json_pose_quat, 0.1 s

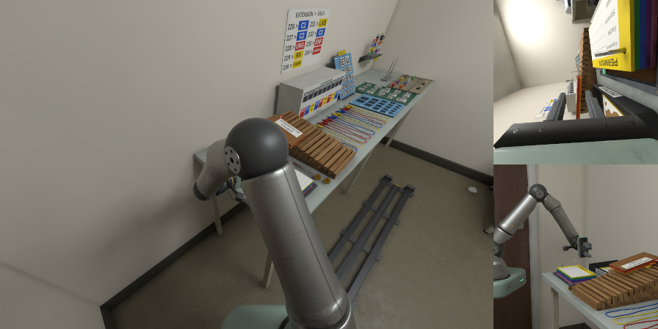R 545 107 113, 59 -80 -5, 2 8 -100, 38. Base. Head 0 42. Camera 16 150 588, 74 0 -67, 0 -100 0
{"arm": {"position": [0.545, 0.107, 0.113], "rotation": [0.238, -0.203, 0.697, -0.645], "gripper": 0.038}, "base": [0.000, 0.000, 0.000], "head": [-0.001, 0.732]}

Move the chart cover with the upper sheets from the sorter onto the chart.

{"arm": {"position": [0.597, 0.100, 0.120], "rotation": [0.263, -0.206, 0.692, -0.640]}}
